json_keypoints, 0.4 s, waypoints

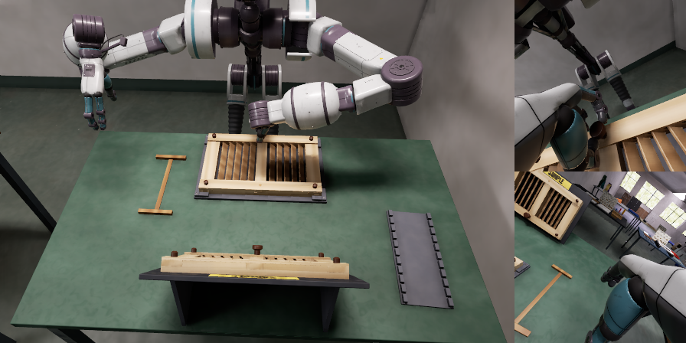R 501 -459 279, 0 0 -100, 100 0 0, 119, tips 21 -14 152, 30 130 154, 6 130 155. L 368 52 54, -4 -1 -100, 98 18 -4, 5, tips 10 -39 134, 41 -75 136, 9 -56 86. Base. Camera 1401 79 1055, -64 -3 -76, -4 100 0
{"right": {"points": [501.1, -458.2, 399.1, 431.8, -458.8, 279.0, 570.8, -458.9, 279.3], "thumb": [21.3, -13.5, 151.9], "index": [29.9, 129.6, 153.6], "middle": [5.8, 130.3, 154.5]}, "left": {"points": [373.4, 53.0, 173.9, 380.6, 54.6, 53.5, 355.8, 50.0, 54.6], "thumb": [9.5, -39.5, 133.9], "index": [41.2, -74.9, 136.1], "middle": [8.8, -55.5, 86.4]}, "base": [0.0, 0.0, 0.000]}

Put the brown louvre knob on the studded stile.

{"right": {"points": [501.6, -458.7, 399.4, 432.2, -458.7, 279.3, 571.2, -458.7, 279.4], "thumb": [21.3, -13.4, 152.0], "index": [30.0, 129.5, 153.6], "middle": [5.7, 130.2, 154.5]}, "left": {"points": [372.4, 51.8, 172.4, 385.0, 55.0, 51.8, 350.4, 48.5, 53.2], "thumb": [16.6, -32.8, 133.2], "index": [33.7, -83.4, 135.3], "middle": [8.8, -55.6, 86.6]}, "base": [-0.4, -0.1, 0.000]}
